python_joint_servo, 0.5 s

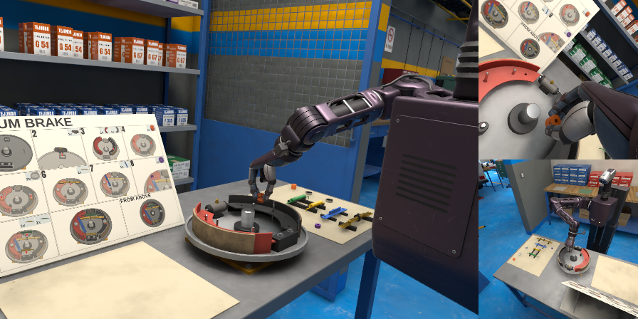R joints 105 28 -109 117 58 -64 83, 485 5 116, 0 -1 -100, 95 30 0, 12, tips 13 24 105, 20 48 106, 5 50 105, -8 36 49, -18 34 44. Torso joints 635. Base. Camera -201 473 378, 84 -49 -22, -49 -87 8
arm.servo_j([1.828, 0.484, -1.908, 2.036, 1.010, -1.116, 1.441])
arm.gripper.move(0.012)
arm.move_thumb(0.013, 0.024, 0.105)
arm.move_index(0.020, 0.048, 0.106)
arm.move_middle(0.005, 0.050, 0.105)
arm.move_ring(-0.008, 0.036, 0.049)
arm.move_little(-0.018, 0.034, 0.044)
torso.move(0.635)
base.move(0.000, 0.000, 0.000)

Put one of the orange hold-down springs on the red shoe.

arm.servo_j([1.787, 0.130, -1.830, 1.887, 1.031, -1.239, 1.607])
arm.gripper.move(0.000)
arm.move_thumb(0.014, 0.033, 0.102)
arm.move_index(0.019, 0.043, 0.104)
arm.move_middle(0.005, 0.047, 0.103)
arm.move_ring(-0.008, 0.035, 0.049)
arm.move_little(-0.017, 0.034, 0.045)
torso.move(0.633)
